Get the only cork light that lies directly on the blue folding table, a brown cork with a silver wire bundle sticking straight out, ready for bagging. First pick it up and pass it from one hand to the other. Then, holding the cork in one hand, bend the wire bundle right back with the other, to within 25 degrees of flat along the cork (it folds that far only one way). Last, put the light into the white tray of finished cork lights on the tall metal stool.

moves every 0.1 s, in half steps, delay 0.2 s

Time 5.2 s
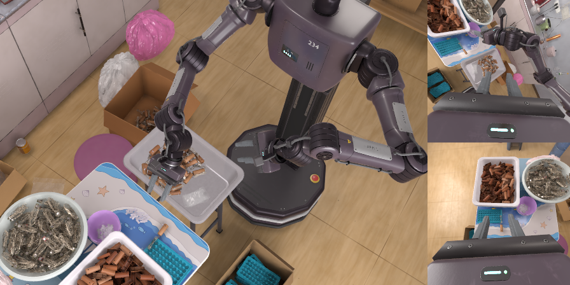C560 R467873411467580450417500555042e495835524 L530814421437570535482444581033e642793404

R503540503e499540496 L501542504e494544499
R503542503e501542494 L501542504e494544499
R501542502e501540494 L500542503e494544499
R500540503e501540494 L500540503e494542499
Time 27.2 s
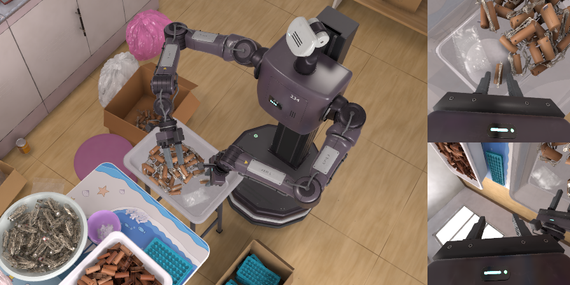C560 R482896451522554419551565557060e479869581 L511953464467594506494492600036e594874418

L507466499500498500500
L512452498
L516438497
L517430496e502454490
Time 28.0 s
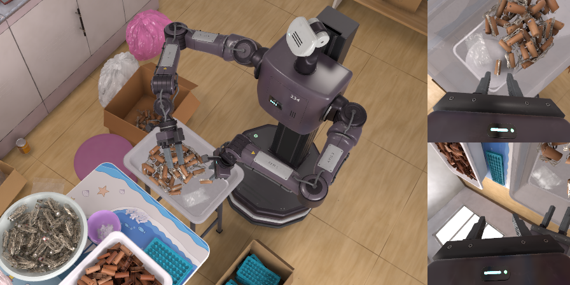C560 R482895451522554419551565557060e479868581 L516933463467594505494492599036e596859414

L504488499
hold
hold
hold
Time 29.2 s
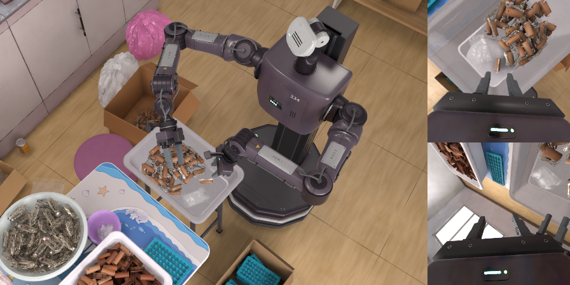C560 R482896451522554419551565557060e479869581 L517929463467594506494492599036e596855413

done
